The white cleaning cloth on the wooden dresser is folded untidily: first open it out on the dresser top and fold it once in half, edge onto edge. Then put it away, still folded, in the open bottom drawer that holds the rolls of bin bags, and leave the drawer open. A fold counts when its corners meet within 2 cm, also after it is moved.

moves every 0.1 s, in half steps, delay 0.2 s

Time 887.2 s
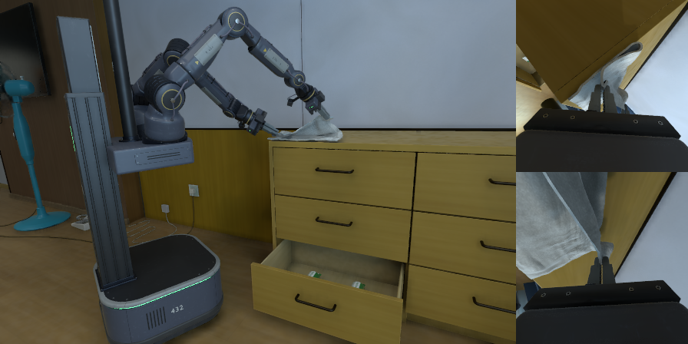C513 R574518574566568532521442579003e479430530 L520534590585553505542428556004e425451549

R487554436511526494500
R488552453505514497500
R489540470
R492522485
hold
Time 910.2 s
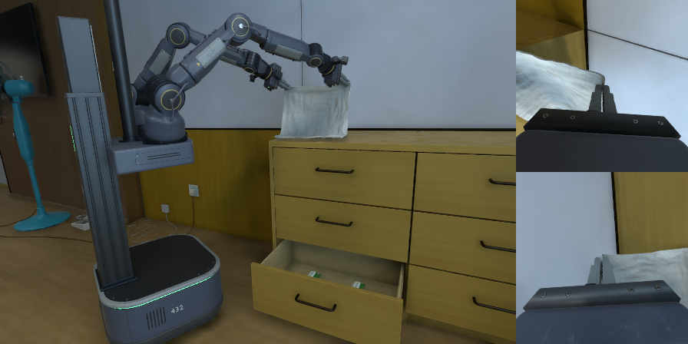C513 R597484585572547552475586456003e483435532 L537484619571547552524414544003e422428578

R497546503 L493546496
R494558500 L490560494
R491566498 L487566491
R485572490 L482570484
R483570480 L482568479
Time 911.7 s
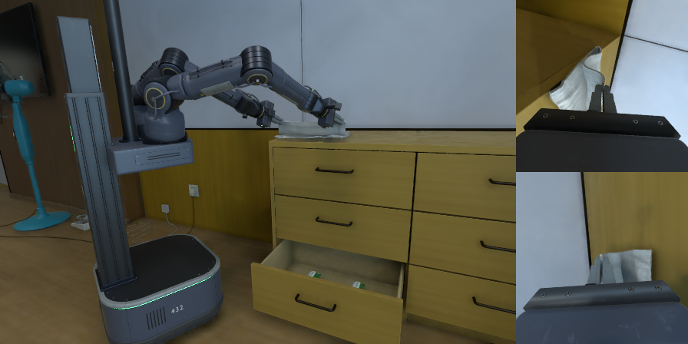C513 R588524571573541555479589461003e498471484 L526523602573541555521410539003e423460540

hold
hold
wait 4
R499496502
hold
hold
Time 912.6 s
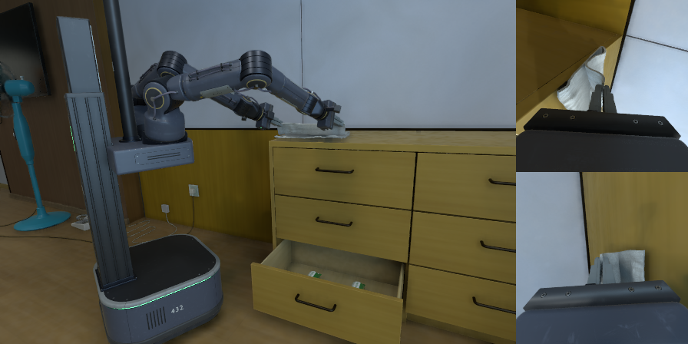C513 R587525570573541555479590461003e498474481 L526525601573541555521410539003e422463538

R497498500
R497500500 L498500499500500500500
R496504499496500502500 L495504496496500502500
R494510495490500505500 L492508493490500505500
R492514491485500508500 L491512489485500508500
R491522486481500510500 L488516484482500511500
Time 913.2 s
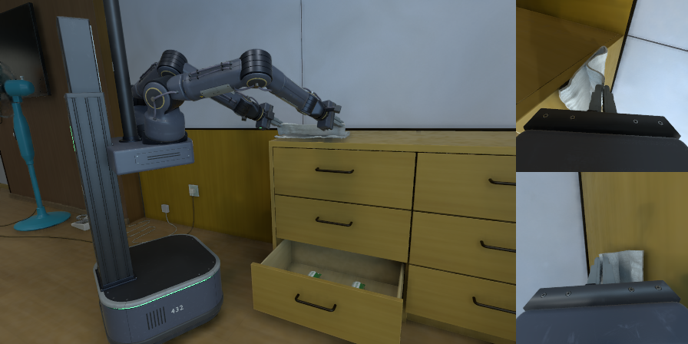C513 R587526570572543554478589459003e498473482 L525526601573543554522411541003e422462538

R490526481478500513500 L484520476480500511500
R489526477480500511500 L482522471480500511500
R487520475482502508500 L482518471484500510500
R487518478486502507500 L483514474488500508500
R490512484490500505500 L486510480490500505500
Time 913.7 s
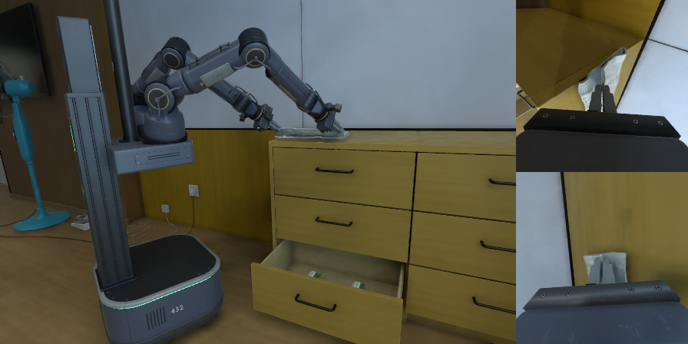C513 R585532565568557546470578445003e497457494 L522531595568558546530422554003e424449548

R494506489 L491506489
L494502495497500500500
hold
hold
hold
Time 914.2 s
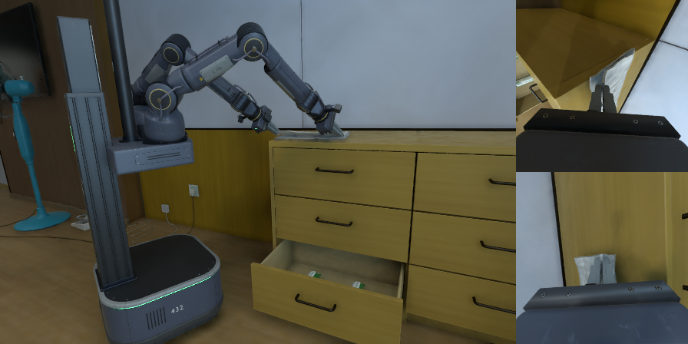C513 R584535562566562543468575441003e495451499 L520533591566562542532426559003e423446551

hold
R497498500500500500511 L499498502500500500511
hold
L497498500
hold
L497496500
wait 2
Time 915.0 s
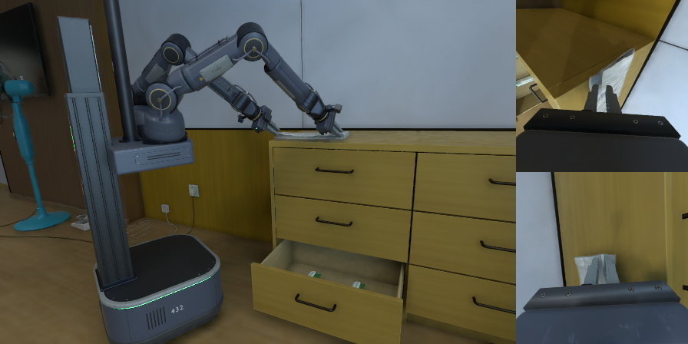C513 R584535562566562543468575441014e495451500 L520533591566562542532426559014e423446551

R496494499 L497496500
R496492499 L496492499
R491490495 L492490493
R488490489 L489492488
R488488484 L486490485
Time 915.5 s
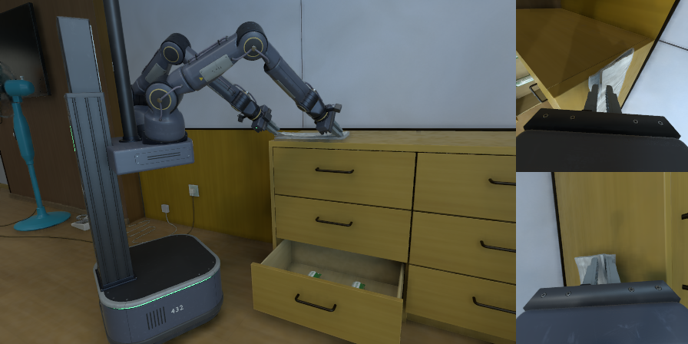C513 R584534562566562543468574441014e495450500 L520532591566562542532426559014e423445551

R485488484 L485486484
R484490491496500505500 L489482488496498502500
R491484495495502509500 L495482493493496505500
R499474502495502509500e472442617 L499480502490496505500
R501470498495502509500e473460601 L500478500490496505500
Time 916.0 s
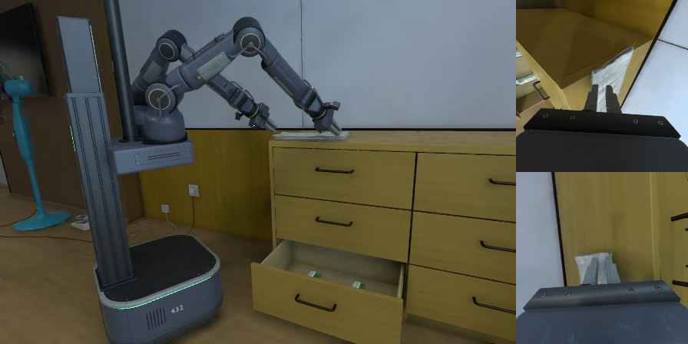C513 R581533558565563542467573441014e493446498 L517529587566563542532426559014e420441551

R500476494495502509500e476476582 L500478497492496503500
R498476499495506512500e477484578 L501478498489490504500
R497480503505522525500 L505480504480474499500
R495478512514538536500 L511480509474456493500
R494480516520548544500 L514484512470446489500
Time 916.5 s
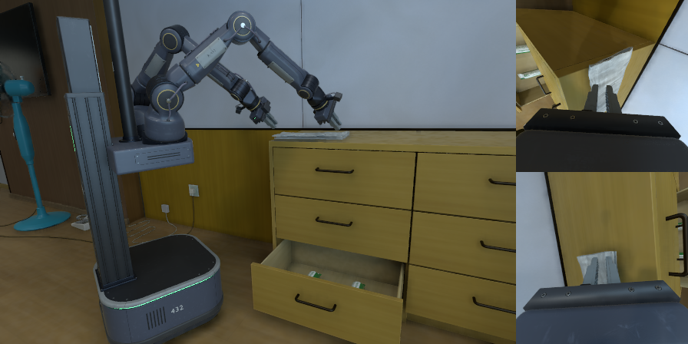C513 R581526558560570538459568439014e486436523 L518524587561569540532433567014e421434563

R494484516524552545500 L514488512469440486500
R493490518526554544500 L514492512471440485500
R491492519526556544500 L515494513472438483500
R492492522527554542500 L515494513472440483500
R492492522528554543500 L514494512472440483500
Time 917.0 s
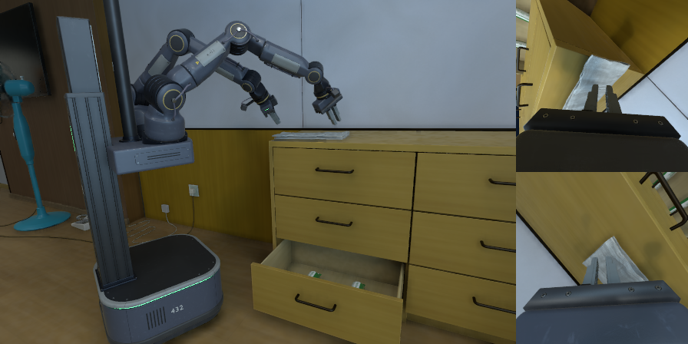C513 R580522562544584531418552476014e482441544 L522521590547575547487453588014e426437567

R493490520527552542500 L514496512472440483500
R493488523525550541500 L514496512472440483500
R493490520522544535500 L514496512472440483500
R494492516519534527500 L513496509473442485500
R496494510511520515500 L512496508479450487500
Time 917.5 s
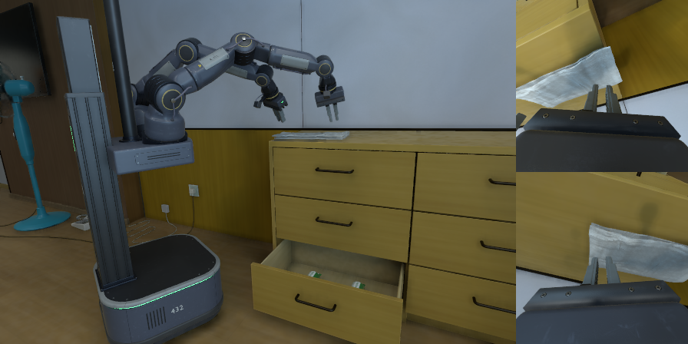C513 R579520568525590535405515529014e487450546 L526520593531582548435481574014e434446570

R497496503 L509496505484464491500
L503496503490480494500
hold
hold
R497498500500500500500 L497498500500500500500
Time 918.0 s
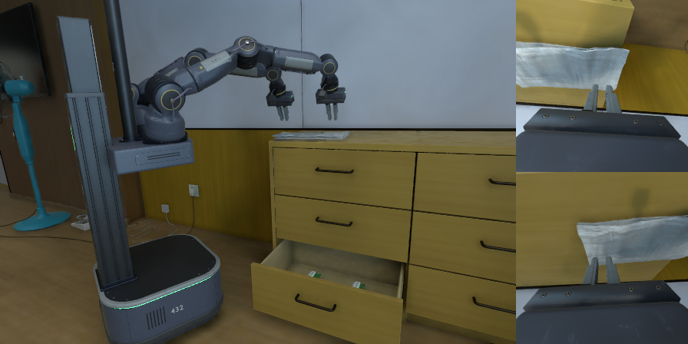C513 R578519570520590539410500544014e489452544 L529519595521588543411500545014e439454575

hold
hold
R508520515503498500540 L507522514504498498540
R516544530505496497500 L513546525505496497500
R518568529504496498500 L513568525504496498500
R510572522504496498500 L507572517503498497500
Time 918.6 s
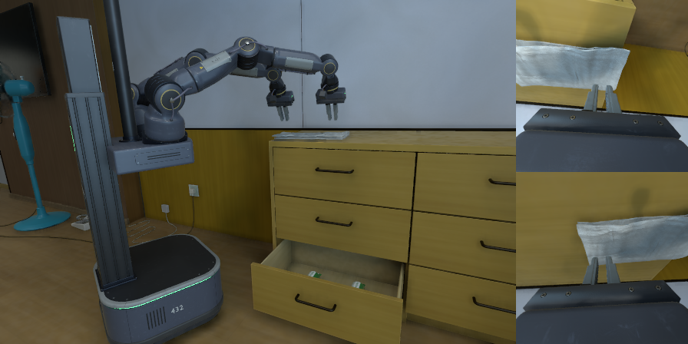C513 R579520572520590540410500544014e490454544 L530521595522587544410500544014e440455575

R503562508 L502560507
R499540502 L497540503
R497520500 L496520502
L497506500500500500500
hold
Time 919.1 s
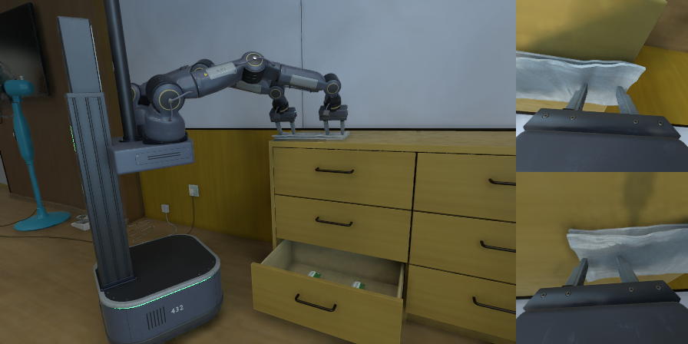C513 R582537576519588543409500541054e495466544 L532537599522586547409500542054e444465576

hold
R483502507500500500490 L510502495500500500490
R470502513500500500490 L523502489500500500490
R468502515499500502490 L523502489499500502490
R476502509 L514502491
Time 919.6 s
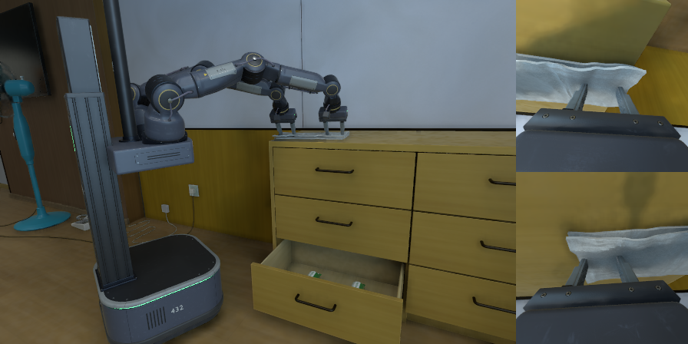C513 R581537576520588543409500542054e494465545 L533537599522585547409500542054e444468576

R486502504499500502490
R492502501500500500490 L498502499500500500490
R494502500500500500490 L497502500498500499490
R496504499499500502490 L497502500498500499490
R496504499499500502490
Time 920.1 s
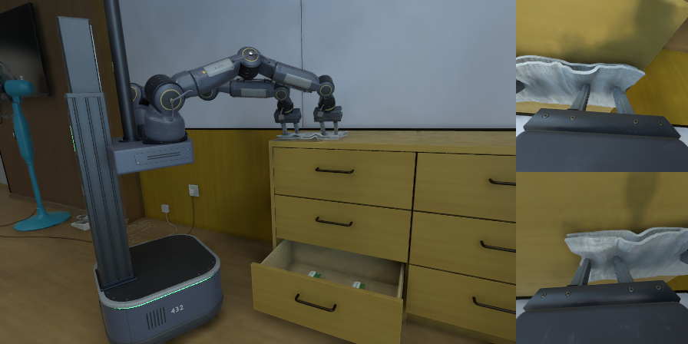C513 R577537579520588543409500542036e491461548 L537537597521586547409500542044e447480579

R496502499499500502490
R496502499499500502490 L496502502500500500490
R497504500500500500490 L496502502500500500490
R497502500500500500490 L496502502500500500490
R496502499500500500490
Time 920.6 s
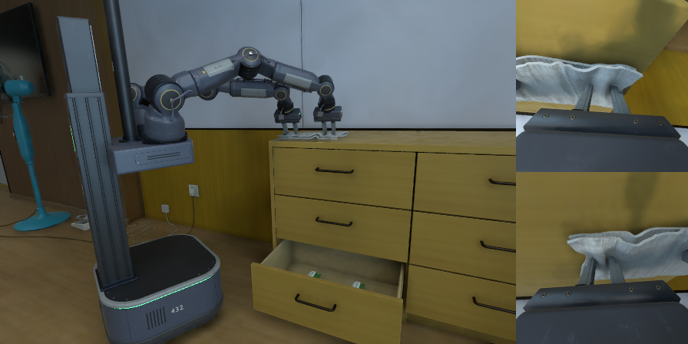C513 R577537579520588543409500542024e491461548 L537537597522585547409500542034e447480579

L496502502499500502490
L494502500499500502490
R497504500499500502492 L496502502500500500490
R497502500499500502492 L496502499500500500491
R497502500499500502494 L497502500500500500492
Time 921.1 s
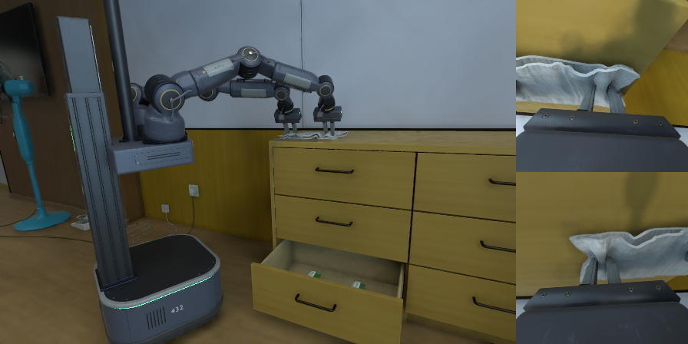C513 R577537578520588543409500542016e491461548 L537537597522586547409500542018e447480579

R497502500500500500494 L496502502499500502494
R496504499500500500494 L494502500499500502494
L494502500498500499495
L496502499498500499495
L497502500500500500495
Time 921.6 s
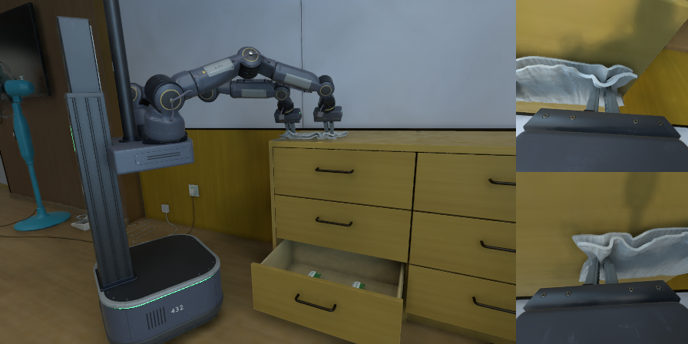C513 R577537579520588543409500542009e491461548 L537537597521586547409500542010e447482580

L496504502
hold
hold
hold
R497496500 L496496502
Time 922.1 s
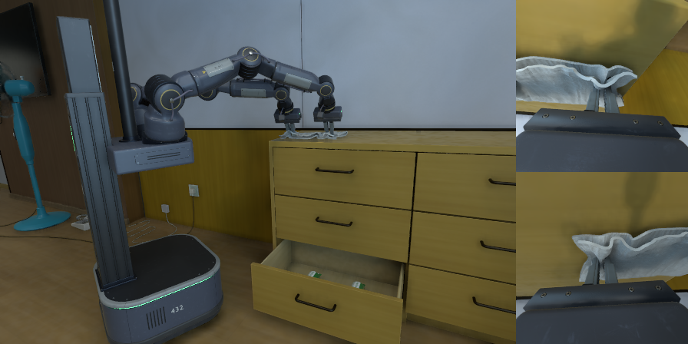C513 R577537579520588543409500542009e491461548 L537537597522585548409500541009e447480579

R497490500 L497490500
R494480500 L497480500
R494468500 L497470500
R494460500 L498460499
R496460502e494482492 L496462499
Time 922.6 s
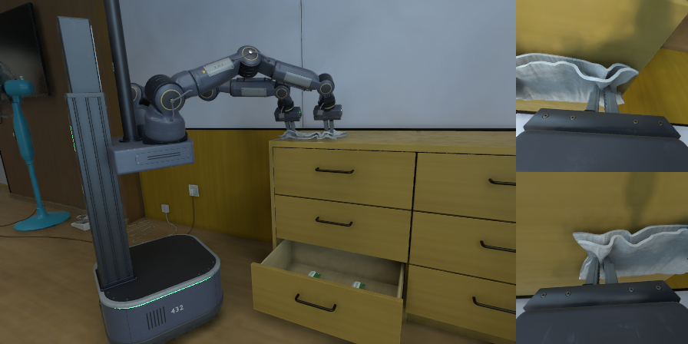C513 R577535579519588543409500542008e491460548 L538535597521585547409500541009e447480579

R496470502 L494470500
R497478500 L494480500
L496490502
R497496500
hold
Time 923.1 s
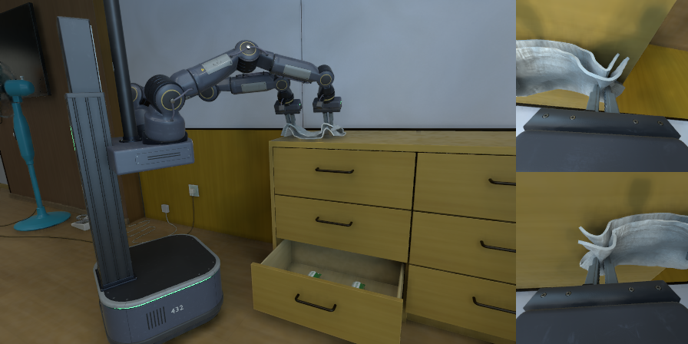C513 R576528579519588543409500542008e489455547 L538528596522585547409500542009e447481581

hold
L494498500
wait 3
R496486499 L494486500
R497472497 L494476500
R497456495 L493480499
R495450493
R495466496 L494498500500502500500
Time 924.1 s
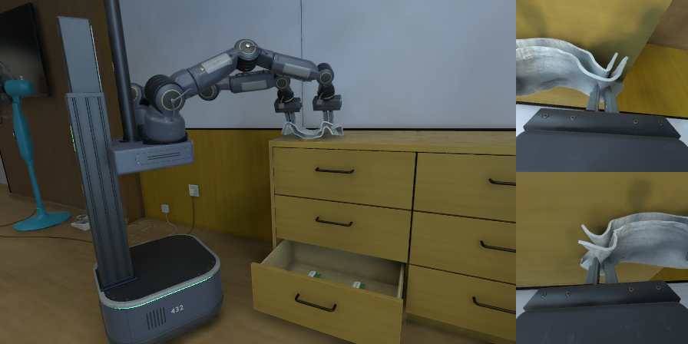C513 R576525579520588543409500542008e489454547 L538525596522585547409500542009e447480581

hold
hold
hold
R497496500
hold
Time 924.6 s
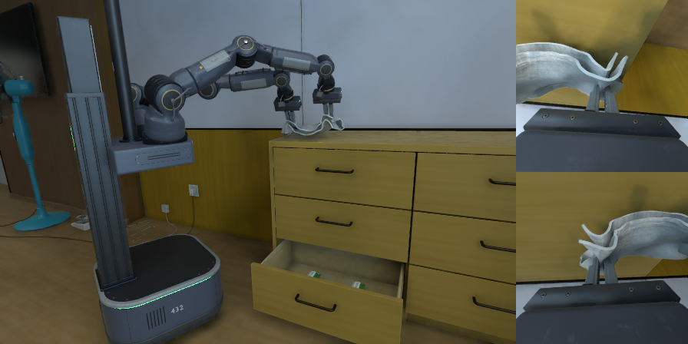C513 R576519578519588543409500542008e488451546 L538524596522586547409500542009e447479581

hold
hold
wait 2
R497492492496502499500 L495486496491502498500
R496488483493504499500 L496474489480504496500
R492484472492506501500 L493458478470508495500
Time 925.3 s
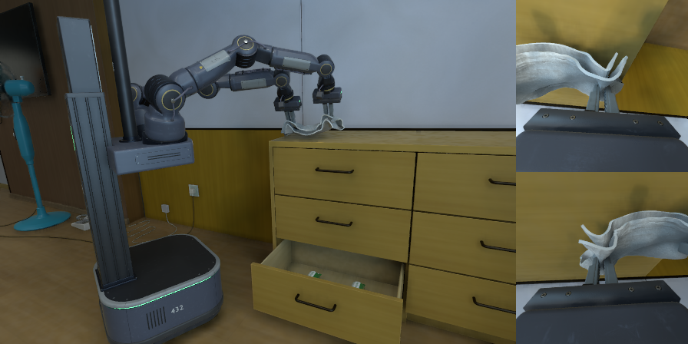C513 R576519578519588543409500542008e488451546 L538524596522586547409500542009e447478581

R490484457490506502500 L494456468463512494500
R487480436486508507500 L497458452457516492500
R485478420481510513500 L496470438458518490500
R484482406480510514500 L497478428464516490500
R482484399480510514500 L496484419471514491500
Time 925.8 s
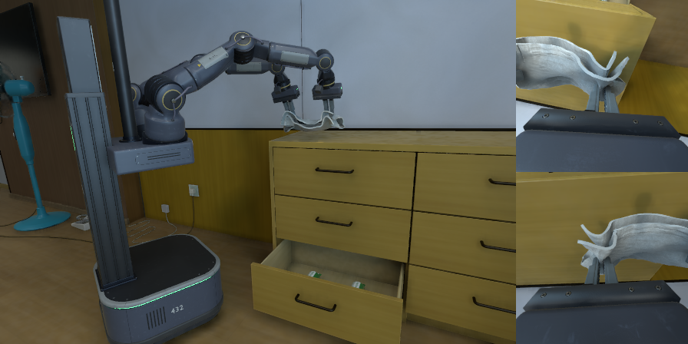C513 R575515568519592534411502546008e486447545 L537515589529594520414517547008e442456583

R482490396485508511500 L493492414480512493500
R482498399492506506500 L491498413487508494500
R482502399 L490502409491506495500
R482504399499504502500 L488504404494504498500
R484504403 L488506407495504496500
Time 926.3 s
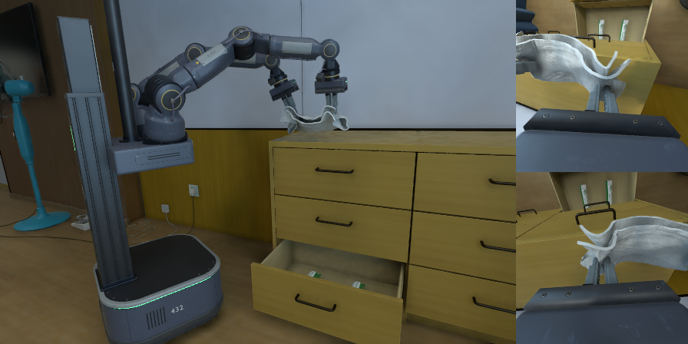C513 R571512541511597520415499553008e486444540 L537512568537593494421534551008e438447583

R485508407496502502500 L488510410495504496500
R488522413493500502500 L485524410493500496500
R490540411492498503500 L487540406491498498500
R493558420490498505500e526530467 L487558414491498498500
R494570434489496504500 L489570427490498496500
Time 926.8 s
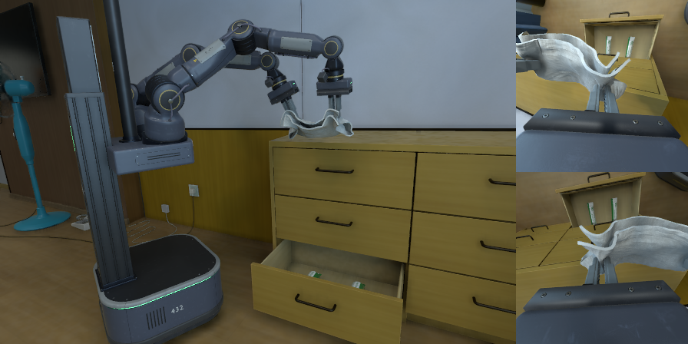C513 R567515516510598517416499554008e488442531 L534516543539591488424539551008e436450571

R498574463489496504500 L493574454491498495500
R500578484492500503500 L496576478494500492500
R503584497492500503500 L497580492495500490500
R501588498492500503500 L497584495495500490500
R503594500492500503500 L497592495495500490500
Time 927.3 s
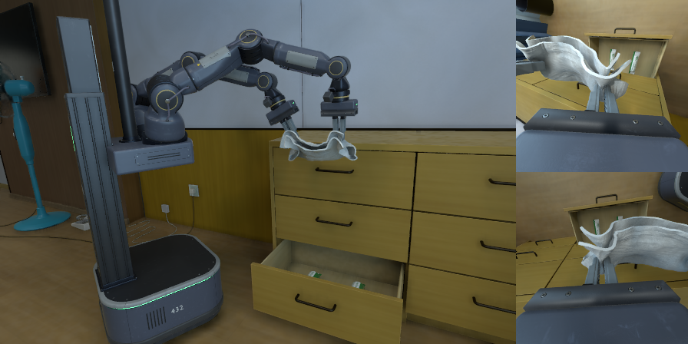C513 R567534502505599509415500552008e495452526 L532535526542589483424545547008e437459564

R503594503492500503500 L497592497496500489500
R500590503492500503500 L498584499498500490500
R502576504493500502500 L497570500497500492500
R502558504 L497554500498500493500
R500538503497500500500 L499536502500500494500
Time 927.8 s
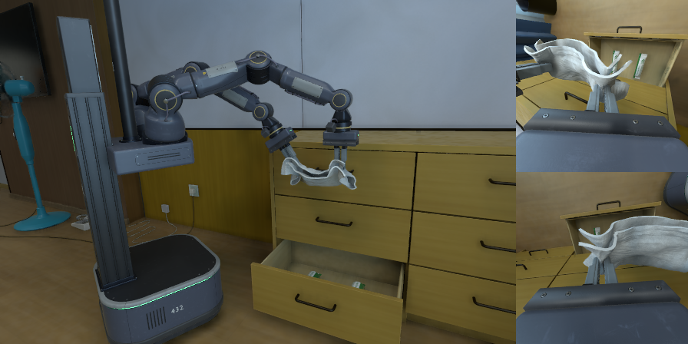C513 R568559502501600502414500552008e500469528 L532559525549585480428552546008e440469561

R499516502 L500514500
hold
hold
hold
L497498500498500499500
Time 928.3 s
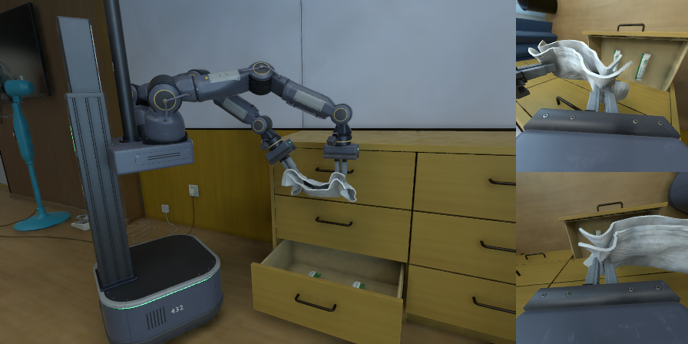C513 R568569502500600499414501552008e502477528 L532567525552583479430555545008e441475561

hold
hold
L497496500
hold
R497500500 L497500500
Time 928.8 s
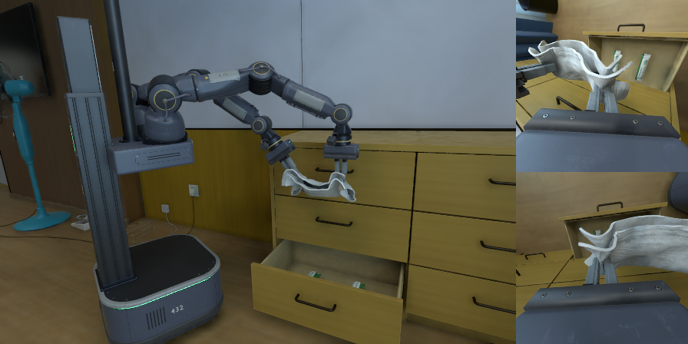C513 R568569502500600499414501552008e502477528 L532567525552583479430555545008e441475561

R497506500e501508493 L497506500e501512498
R497514500e501516493 L499514502e500522497
R497518500e501526496 L498520499e500526497
R499524502e501534498 L498524499e502532501
R499530502e501540498 L497532500e502538501
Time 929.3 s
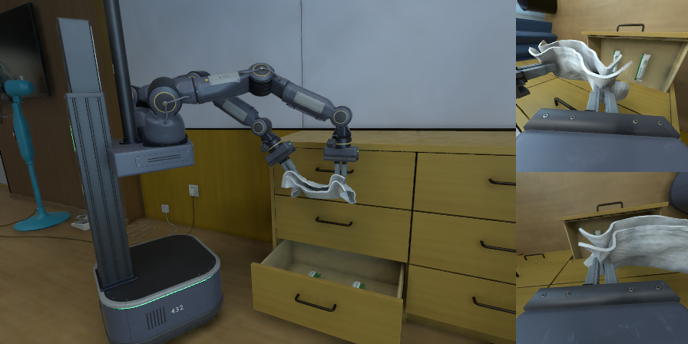C513 R568572502500600499414500552008e502478527 L532570525552583479430555545008e440477561

R498538499e501546498 L497540503e502546501
R498542499e501550498 L499542502e502550501
R497550500e501556498 L500548500e502556501
R497554500e503558497 L499554502e503560500
R497554500e503558497 L497554500e503558500
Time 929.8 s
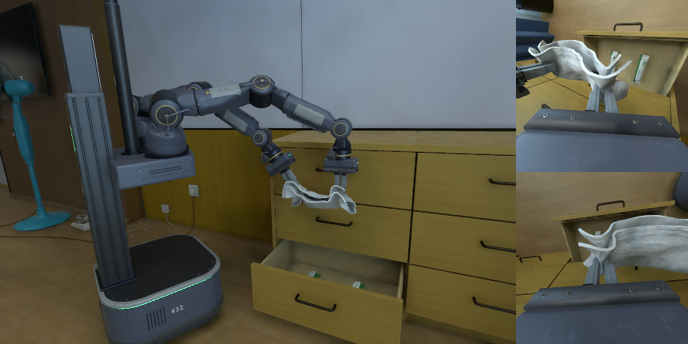C513 R568582502500600499414500552008e502488528 L532581525552583479430555545008e440487561

R499550502e503554497 L497550500e502554501
R499544502e501550498 L497544500e502550501
R498542499e501550498 L499542502e502548501
R498540499e501548498 L497542500e500548500
R497540500e501548498 L498542499e500548500
